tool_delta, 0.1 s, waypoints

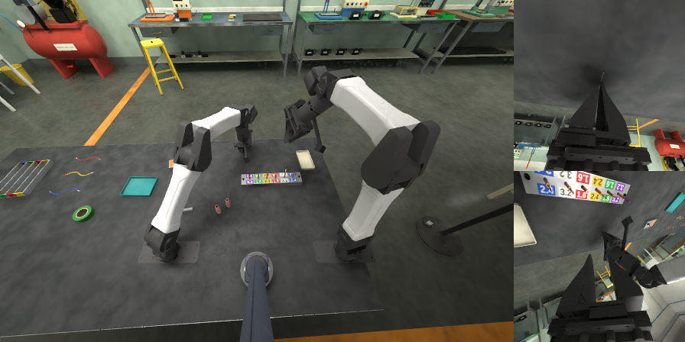R 119 433 484, -54 81 22, -78 -39 -50, 26. L -61 625 593, 1 96 28, -100 1 -1, 4. Head 0 52. Camera 638, 0 79 62, 100 0 0

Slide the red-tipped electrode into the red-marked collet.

R500499500502499500500 L501500500500500500496 E500498
